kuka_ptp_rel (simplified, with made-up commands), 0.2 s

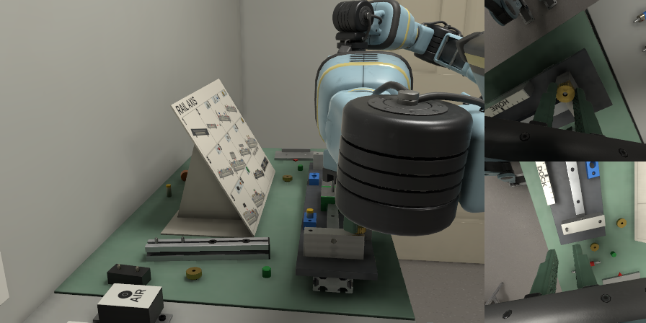R joints 150 79 -103 123 -73 103 -44, 371 -381 1065, 0 0 -100, 100 0 0, 22. L joints 117 29 -86 123 -86 93 -129, 375 77 969, -1 -1 -100, 68 73 -1, 23. Torso joints 416. Base. Camera 425 764 1268, 18 -94 -28, -98 -17 -3

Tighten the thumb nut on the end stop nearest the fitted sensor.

L: PTP_REL {A1 0.00, A2 -0.10, A3 -0.01, A4 -0.06, A5 -0.10, A6 -0.03, A7 -0.17}
L: GRIP(36.2)
